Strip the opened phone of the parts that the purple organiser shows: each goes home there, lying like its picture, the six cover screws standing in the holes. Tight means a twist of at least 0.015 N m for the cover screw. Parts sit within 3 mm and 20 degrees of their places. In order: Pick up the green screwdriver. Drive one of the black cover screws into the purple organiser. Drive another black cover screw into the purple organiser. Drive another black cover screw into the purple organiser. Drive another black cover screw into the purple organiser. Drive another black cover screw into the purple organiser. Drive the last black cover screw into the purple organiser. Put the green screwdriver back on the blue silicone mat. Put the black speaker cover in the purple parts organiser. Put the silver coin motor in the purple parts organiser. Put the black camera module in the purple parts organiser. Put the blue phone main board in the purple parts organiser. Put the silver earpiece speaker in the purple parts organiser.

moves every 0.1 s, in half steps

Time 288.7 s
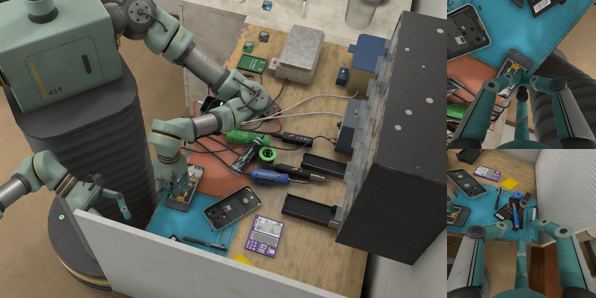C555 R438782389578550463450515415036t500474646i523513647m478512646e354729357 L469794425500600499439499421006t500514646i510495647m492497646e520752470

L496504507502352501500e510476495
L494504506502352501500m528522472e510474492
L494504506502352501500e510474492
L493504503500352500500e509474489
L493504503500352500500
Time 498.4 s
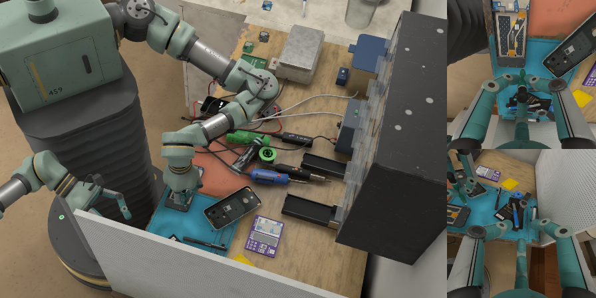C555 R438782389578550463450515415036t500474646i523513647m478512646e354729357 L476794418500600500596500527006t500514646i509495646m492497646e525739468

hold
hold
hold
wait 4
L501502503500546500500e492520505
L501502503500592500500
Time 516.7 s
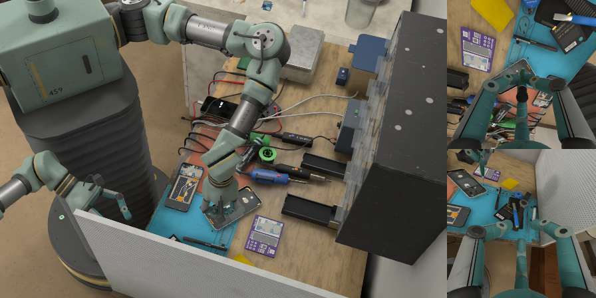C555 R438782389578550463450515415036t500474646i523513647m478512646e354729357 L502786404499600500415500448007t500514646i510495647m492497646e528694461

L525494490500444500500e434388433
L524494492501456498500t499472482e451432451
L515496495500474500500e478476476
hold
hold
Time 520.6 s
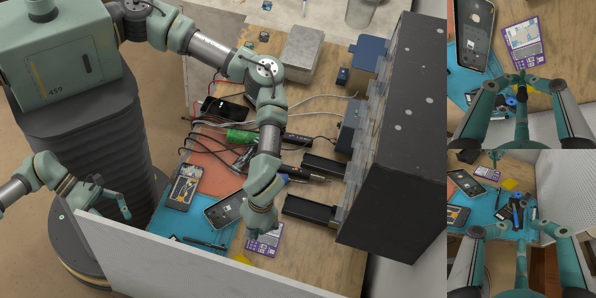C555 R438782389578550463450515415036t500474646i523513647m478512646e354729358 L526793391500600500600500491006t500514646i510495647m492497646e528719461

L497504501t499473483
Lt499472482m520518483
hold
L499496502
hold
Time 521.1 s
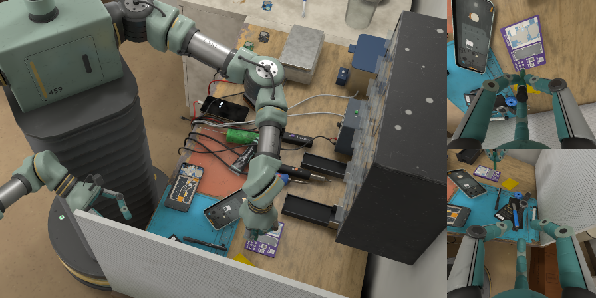C555 R438782389578550463450515415036t500474646i523513647m478512646e354729358 L526794391500600500600500491006t500514646i510495647m492496646e527720460

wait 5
L497498501
L497500501
L497504501
L499506502
L499506502
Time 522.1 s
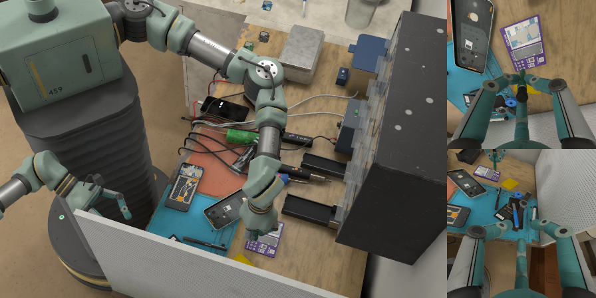C555 R438782389578550463450515415036t500474646i523513647m478512646e354729358 L526794391500600500600500491006t500514646i510495647m492496646e527720460

L499506502
L497504501
L497504501
hold
hold
Lt499470481i475520479m523520479
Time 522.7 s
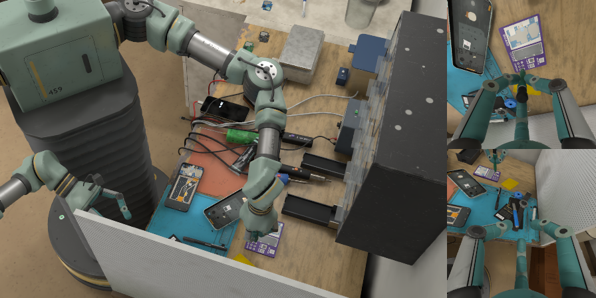C555 R438782389578550463450515415036t500474646i523513647m478512646e354729358 L526796391500600500600500491006t500514646i510495647m492496646e527721460

Lt499467476i471522472m528522472
L499500502t499466476i469523471m530523471
L499498502
L501496503t499467476
hold
L502496501t499469478i472522474m527521474
L502494501t499474484i479519482m520518482
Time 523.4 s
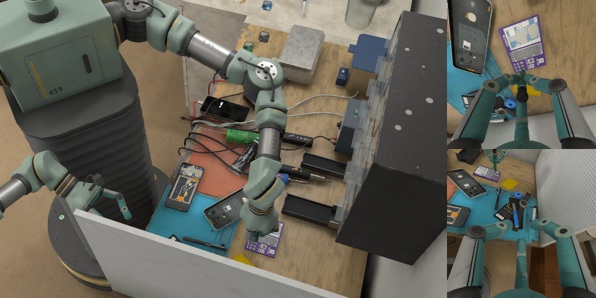C555 R438782389578550463450515415036t500474646i523513647m478512646e354729358 L527796391500600500600500491006t500514646i510495647m492497646e527721460

L503494499m520518483
L503492499
L503490499t499472483
L503486499t499472482
L500480500
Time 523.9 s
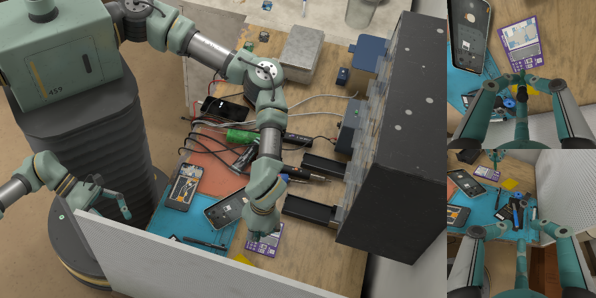C555 R438782389578550463450515415036t500474646i523513647m478512646e354729358 L528795391500600500600500491007t500514646i510495647m492497646e527721460

L499478502
hold
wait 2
L499496502
hold
hold
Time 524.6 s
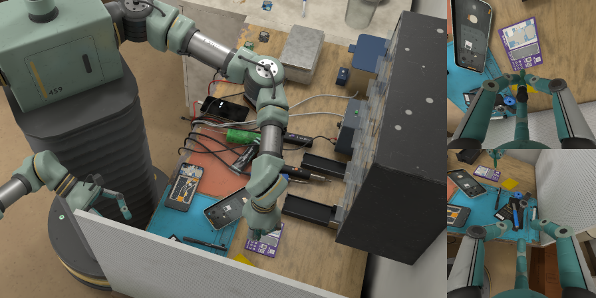C555 R438782389578550463450515415036t500474646i523513647m478512646e354729358 L528792391500600500600500491007t500514646i510495647m492497646e527719460

L494474506500544500500
L484454514500588500500
L455452533500624500500
L424472551500632500500t499470481i477519481m522519481
L400490566500634500500t499468478i474521477m525521477e516510541
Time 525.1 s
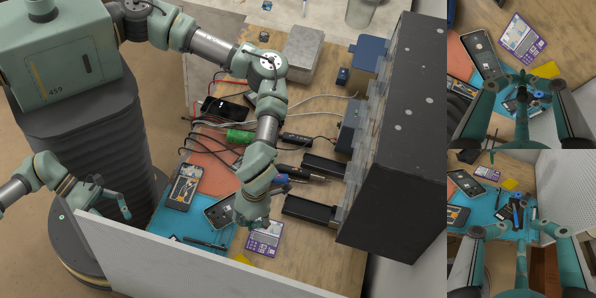C555 R438782389578550463450515415036t500474646i523513647m478512646e354729358 L520786396500600500571500430006t500514646i510495647m492497646e529718465

L393496569500636500500t499466476i471522473m528522473e514510538
L392496571500636500500i469523471m530522471
L392498568502636501500t499467476
L392498568502634501500
L393498566502634501500
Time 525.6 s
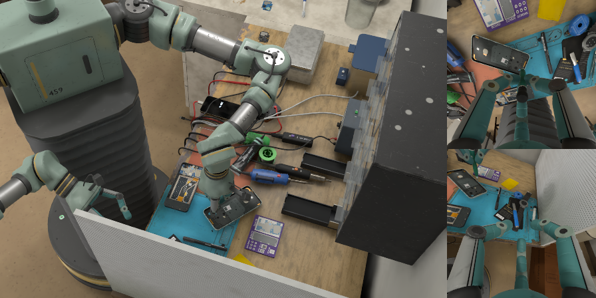C555 R438782389578550463450515415036t500474646i523513647m478512646e354729357 L498786411501600500480500402006t500514646i510495647m492497646e532721472

L393498566500634500500
L396500561502632501500
L418520549502620501500
L443538532502602501500
L472542518502566501500
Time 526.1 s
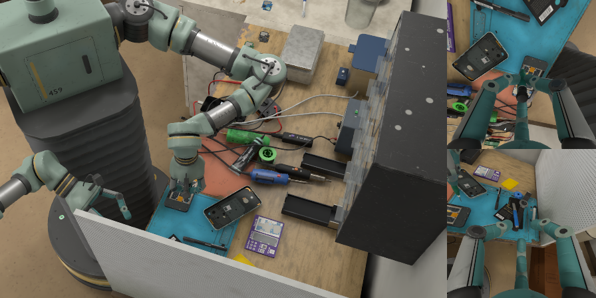C555 R438782389578550463450515415036t500474646i523513647m478512646e354729357 L480790421500600500411500454006t500514646i510495647m492497646e530728470

L488530507
L496516502t499471481i475520478m524520478
L497508501t499474484i479519483m520518483
L499504502
L499500502t499473483
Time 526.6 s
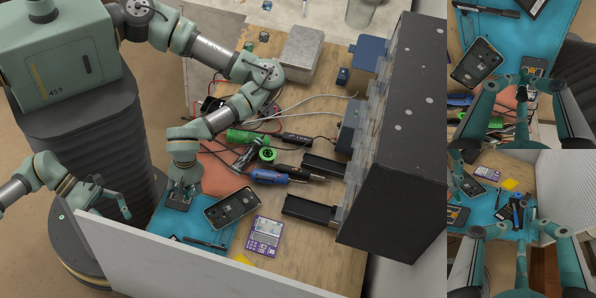C555 R438782389578550463450515415036t500474646i523513647m478512646e354729357 L479794422500600501408500461007t500514646i510495647m492497646e529732470

Lt499471481
hold
hold
Lt499472482
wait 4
L500500500
L498502499
L498506499
L497506501
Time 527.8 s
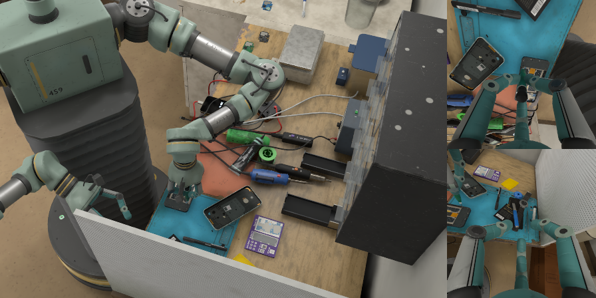C555 R438782389578550463450515415036t500474646i523513647m478512646e354729357 L479794421500600500408500461007t500514646i510495647m492496646e529733471

L499506502
Lt499470480i475520478m523520478
Lt499468478i472522474m527521475
L498504503500500500500t500467476i469523470m529523470
hold
L498504503500492500500m529523471
L498504506500454500500
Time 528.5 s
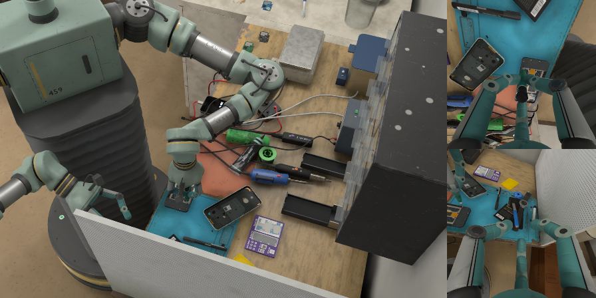C555 R438782389578550463450515415036t500474646i523513647m478512646e354729357 L479795421500600500408500460006t500514646i510495647m492497646e529733471

L497504508500408500500
L497504508500372500500
L497502508500356500500
L496504507500352500500e501490496
L495504508500352500500e501490496
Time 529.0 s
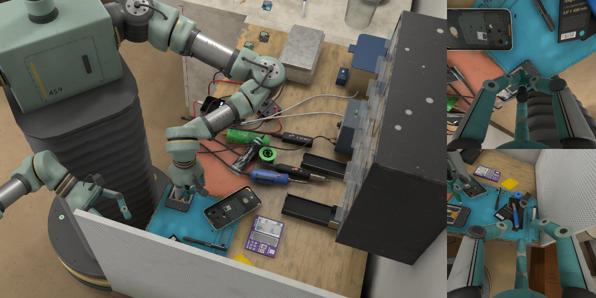C555 R438782389578550463450515415036t500474646i523513647m478512646e354729357 L479795422500600499467500406006t500514646i510495646m492497646e530729470

L493504507500352500500e500490493
L492504505500352500500e499488490
L492504502502352501500e499488487
L493504500502352501500
L493504500502352501500
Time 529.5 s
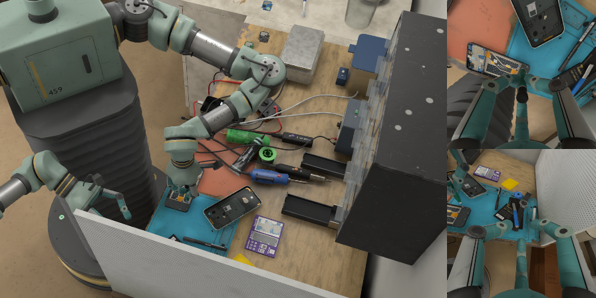C555 R438782389578550463450515415036t500474646i523513647m478512646e354729357 L478795422500600500559500419006t500514646i510495646m492497646e530726468

L493504500500354500500
L494504498500354500500
L496504499500354500500
L497504498500352500500
L499504497500352500500e498492492
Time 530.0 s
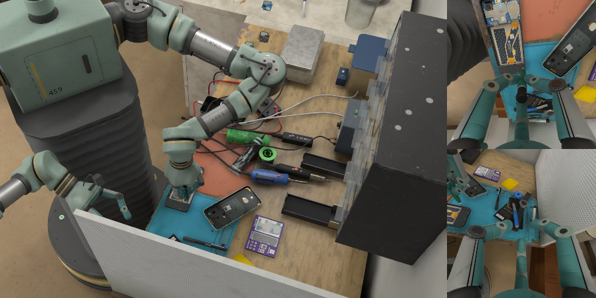C555 R438782389578550463450515415036t500474646i523513647m478512646e354729357 L477795422501600500597499522006t500514646i510495646m492497646e529722466

L499504497500352500500
L502504497500352500500
L502504497500352500500
L502504497499352502500
L503504499500352500500
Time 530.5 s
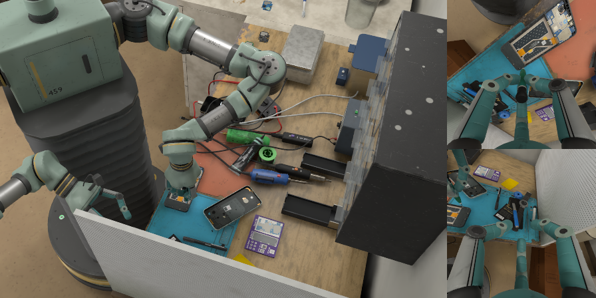C555 R438782389578550463450515415036t500474646i523513647m478512646e354729357 L477795420501600500527500596006t500514646i510495646m492497646e529718464

L504504501500352500500
L506504502500352500500e500496500
L505504503498352499500
L506504506498352499500
L506502506500360500500
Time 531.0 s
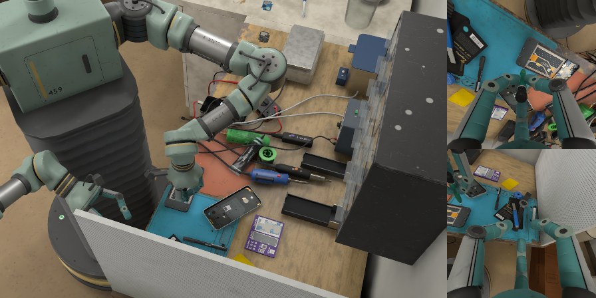C555 R438782389578550463450515415036t500474646i523513647m478512646e354729357 L479795420501600500429500570006t500514646i510495646m492497646e529716464

L503496507500400500500
L501492506500446500500
L498492503
Lt500471482i475520478m523520479
Lt500474484i479518482m519518483
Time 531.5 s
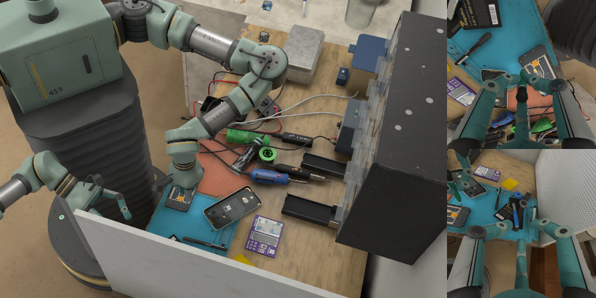C555 R438782389578550463450515415036t500474646i523513647m478512646e354729357 L479794421500600500405500533006t500514646i510495647m492497646e530713464

hold
L499496502
L499496502500508500500t500472482
L497496501500548500500
L497494498500594500500
L494496498500630500500
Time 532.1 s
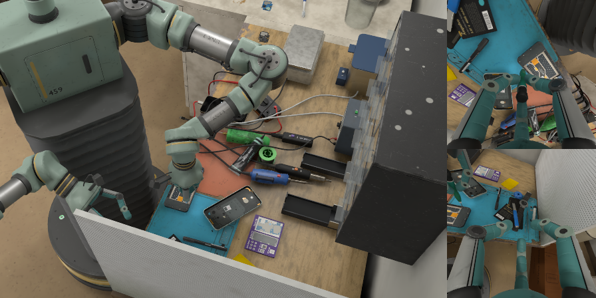C555 R438782389578550463450515415036t500474646i523513647m478512646e354729357 L479794420500600500415500553006t500514646i510495647m492496646e530714464

L494496498500642500500t500471481i477519480m521519480
L492498502500644500500t500469479i473521476m525521477e499522502
L492496502500646500500t500467477i470522472m528522473
L493498503500646500500i469523470m529523471
L495498504500646500500
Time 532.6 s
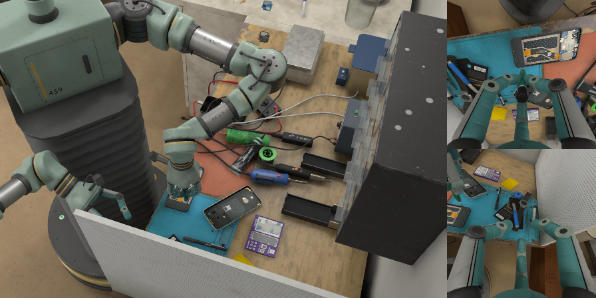C555 R438782389578550463450515415036t500474646i523513647m478512646e354729357 L478793420500600500503500600006t500514646i510495647m492497646e529717464

L496498507500646500500
L496498507500646500500e498524506
L496496507500646500500e498522506
L497498508500646500500e499524509
L499498509500646500500e499520509
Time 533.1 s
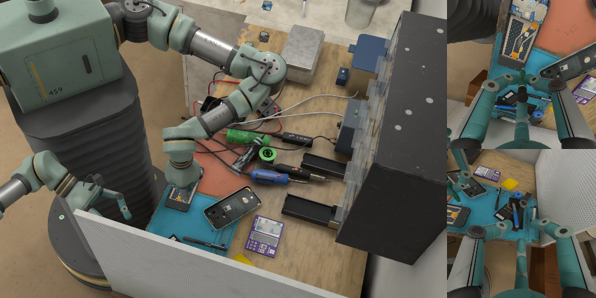C555 R438782389578550463450515415036t500474646i523513647m478512646e354729357 L477793421500600500589500545006t500514646i510495647m492497646e530721466

L500498507500646500500e499522509
L501498506500646500500
L501496506500646500500
L504498505500646500500
L504496505500646500500
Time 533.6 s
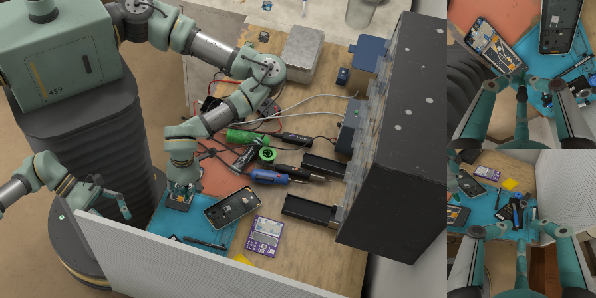C555 R438782389578550463450515415036t500474646i523513647m478512646e354729357 L478793422500600500583500444006t500514646i510495647m492497646e530725468

L505498503500646500500
L503498502498646499500
L504498501498646499500e496526509
L503498499500646500500
L504496498500646500500
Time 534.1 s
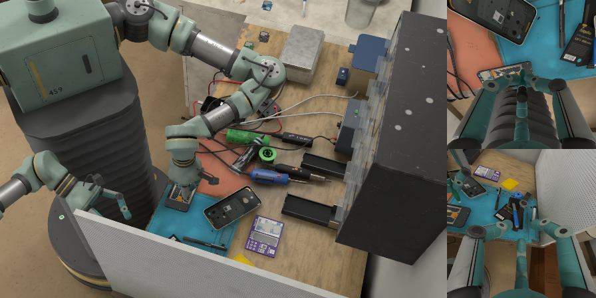C555 R438782389578550463450515415036t500474646i523513647m478512646e354729357 L479793422500600500501500400006t500514646i510495647m492497646e529730470

L502498497500646500500
L501498496500646500500
L501498496500638500500
L499500497500598500500
L500502500500552500500
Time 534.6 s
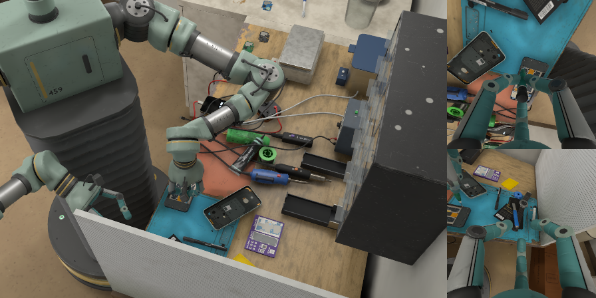C555 R438782389578550463450515415036t500474646i523513647m478512646e354729357 L480794421500600500411500455006t500514646i510495647m492497646e529733471

hold
Lt500471481i475520478m523520478
Lt500474484i479519482m519518483
hold
Lt500473483
Lt500472482
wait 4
L496498502
L496500502
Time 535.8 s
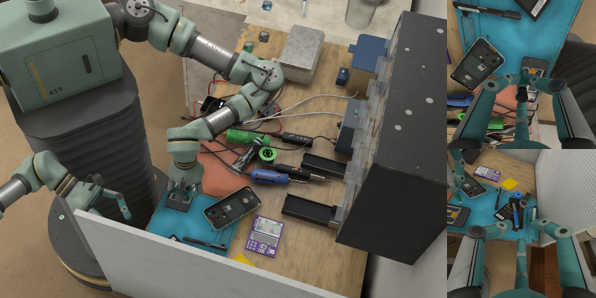C555 R438782389578550463450515415036t500474646i523513647m478512646e354729357 L480794421500600500408500461006t500514646i510495647m492496646e528734471

L496504502
L497506501500492500500
L498504503500454500500e497508501
L498504506500408500500t500471481i475520479m523520479
L497504508500370500500t500468478i472522474m526521475
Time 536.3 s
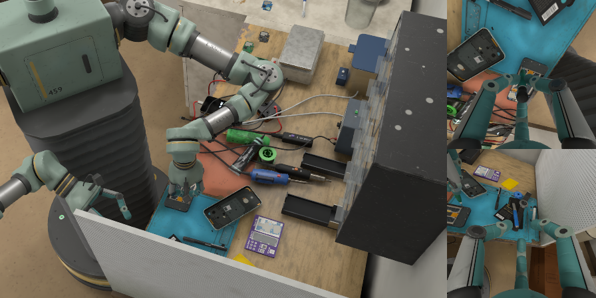C555 R438782389578550463450515415036t500474646i523513647m478512646e354729357 L479795422500600500424500435006t500514646i510495647m492497646e528735471

L497504508500356500500t500467476i469523470m529523471
L496504507500352500500
L494502506500352500500
L494502506500352500500
L495504504500354500500
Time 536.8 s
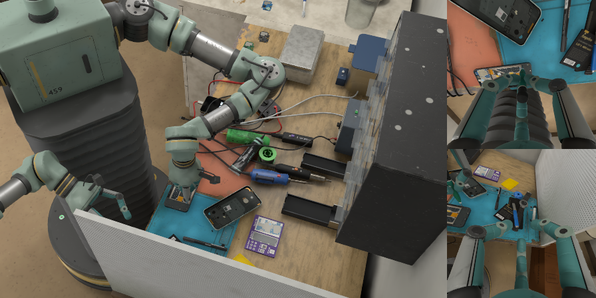C555 R438782389578550463450515415036t500474646i523513647m478512646e354729357 L479795422500600500520499402006t500514646i510495646m492497646e529730470

L493504503500354500500
L493502503500354500500e499490490
L492502502500352500500
L493504500500352500500
L494504498500352500500
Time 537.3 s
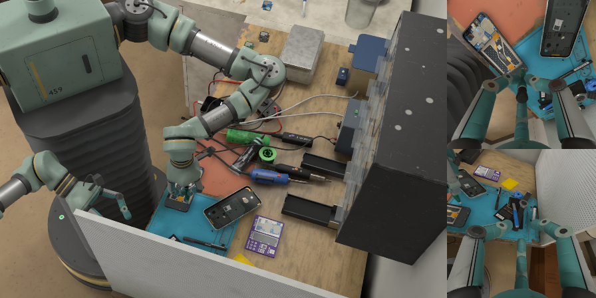C555 R438782389578550463450515415036t500474646i523513647m478512646e354729357 L477795422501600500595499470006t500514646i510495646m492497646e530726468

L497502498500352500500
L498502499500352500500
L499504497499352502500
L499504497499352502500e499492494
L499504497499352502500
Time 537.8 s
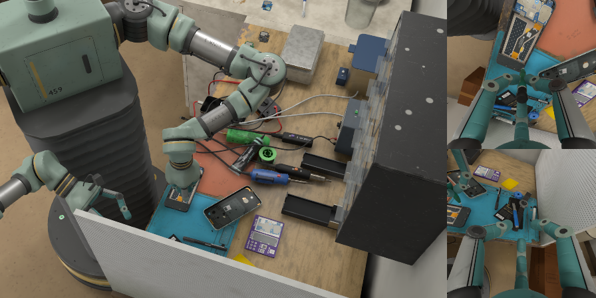C555 R438782389578550463450515415036t500474646i523513647m478512646e354729357 L477795421501600500572500569006t500514646i510495646m492497646e529722466

L501502498500352500500
L502504497500352500500
L504504498500354500500
L503504499500354500500
L505502503500354500500e503492502
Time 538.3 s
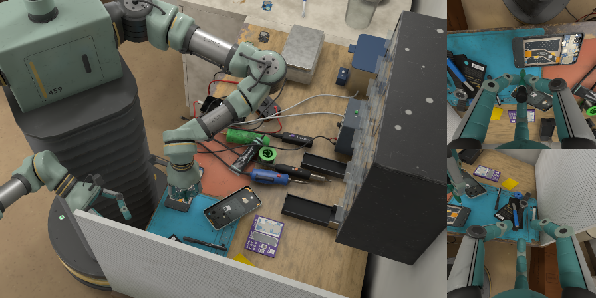C555 R438782389578550463450515415036t500474646i523513647m478512646e354729358 L478795420501600500475500597006t500514646i510495646m492497646e529719464

L505502503500352500500
L507504504500352500500
L505502503500360500500
L502496504498400499500
L499492504498446499500
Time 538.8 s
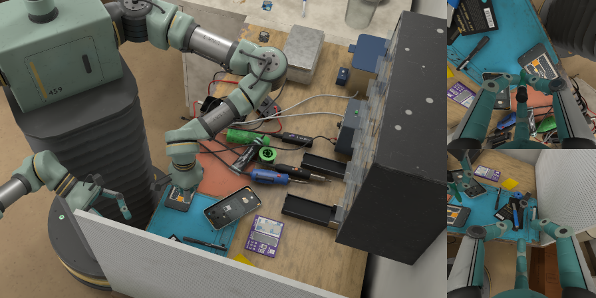C555 R438782389578550463450515415036t500474646i523513647m478512646e354729357 L479794420500600500407500537006t500514646i510495646m492497646e530716464

L498490503
Lt500471482i475521478m523520479
Lt500474484i479519482m519518483
hold
hold
L497496501500546500500t500472482
